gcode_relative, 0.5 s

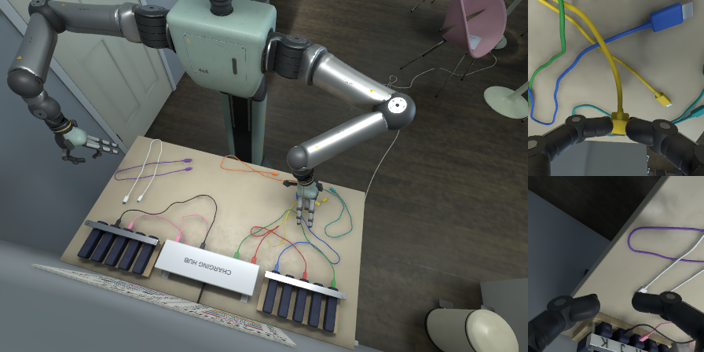R 466 -435 139, 19 16 -97, -65 76 0, 26, tips 0 -23 129, 23 101 130, 0 21 130, -23 103 129. L 368 443 75, 12 41 -90, -99 16 -6, 10, tips 0 17 130, 23 -103 129, 0 -10 131, -23 -104 128. Base. Camera 768 306 966, -46 -8 -89, -26 96 5

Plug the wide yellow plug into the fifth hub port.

T1 G91 G1 X0.0 Y0.0 Z0.0 A0.0 B0.0 C0.0 S25.3
T2 G91 G1 X29.3 Y-109.8 Z16.9 A0.2 B-0.2 C-32.7 S0.0
